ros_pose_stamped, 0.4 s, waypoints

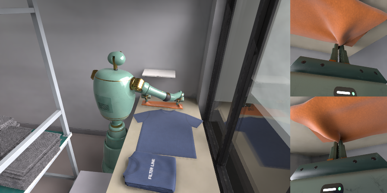R 617 -473 837, 55 20 -81, -33 94 0, 4. L 508 -102 836, 54 19 -82, -34 94 -1, 6. Base. Camera -1182 -943 1877, 79 40 -47, 46 -89 1
right_pose: {position: {x: 0.6171, y: -0.4731, z: 0.8366}, orientation: {x: -0.159, y: 0.939, z: 0.053, w: 0.301}}
right_gripper: {position: 0.0039}
left_pose: {position: {x: 0.5078, y: -0.1016, z: 0.8358}, orientation: {x: -0.167, y: 0.939, z: 0.050, w: 0.298}}
left_gripper: {position: 0.0063}
base: {forward: 0.0000, left: 0.0000, turn_left: 0.000}

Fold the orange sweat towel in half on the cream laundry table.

right_pose: {position: {x: 0.6209, y: -0.4717, z: 0.8293}, orientation: {x: -0.159, y: 0.939, z: 0.052, w: 0.301}}
right_gripper: {position: 0.0000}
left_pose: {position: {x: 0.5175, y: -0.0984, z: 0.8288}, orientation: {x: -0.166, y: 0.939, z: 0.050, w: 0.297}}
left_gripper: {position: 0.0075}
base: {forward: -0.0002, left: -0.0001, turn_left: 0.000}
